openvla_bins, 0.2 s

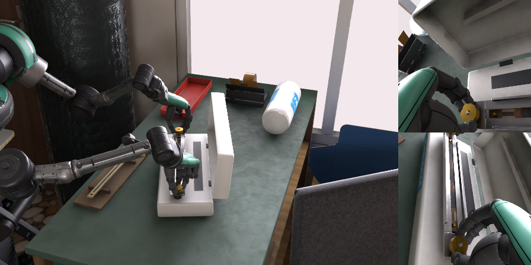R -56 144 1262, 1 87 50, 44 -45 78, 18, tips 16 29 124, 24 64 126, 7 61 125, -10 41 57, -22 42 51. L -66 -13 1533, 0 87 50, -89 23 -40, 18, tips 14 -29 124, 24 -63 125, 6 -61 124, -10 -41 56, -22 -42 51. Base. Camera 847, -1 -86 -50

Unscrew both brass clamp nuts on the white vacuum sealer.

128 128 128 128 127 128 9 128 125 129 128 130 129 128 130 129 128 128 128 128 128 128 128 128 128 128 127 128 9 127 131 129 128 126 129 128 128 128 128 128 128 128 128 128 128 128 128
